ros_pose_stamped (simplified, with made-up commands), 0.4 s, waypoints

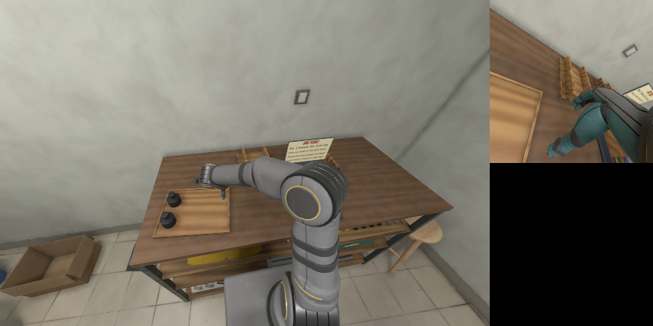R 468 137 145, -1 -1 -100, 81 -58 0, 73, tips 13 -4 105, 17 82 106, 3 82 105. Base. Camera 22 145 695, 73 -13 -67, -17 -99 0
pose: {position: {x: 0.4681, y: 0.1365, z: 0.1445}, orientation: {x: 0.890, y: 0.456, z: -0.005, w: 0.001}}
gripper: {position: 0.0735}
thumb: {thumb_x: 0.0126, thumb_y: -0.0039, thumb_z: 0.1047}
index: {index_x: 0.0174, index_y: 0.0822, index_z: 0.1056}
middle: {middle_x: 0.0030, middle_y: 0.0821, middle_z: 0.1049}
base: {forward: 0.0000, left: 0.0000, turn_left: 0.000}

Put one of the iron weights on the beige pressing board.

pose: {position: {x: 0.4501, y: 0.3181, z: 0.1205}, orientation: {x: 0.830, y: 0.558, z: -0.003, w: -0.002}}
gripper: {position: 0.0736}
thumb: {thumb_x: 0.0125, thumb_y: -0.0039, thumb_z: 0.1046}
index: {index_x: 0.0173, index_y: 0.0823, index_z: 0.1055}
middle: {middle_x: 0.0031, middle_y: 0.0823, middle_z: 0.1049}
base: {forward: 0.0001, left: -0.0001, turn_left: 0.000}
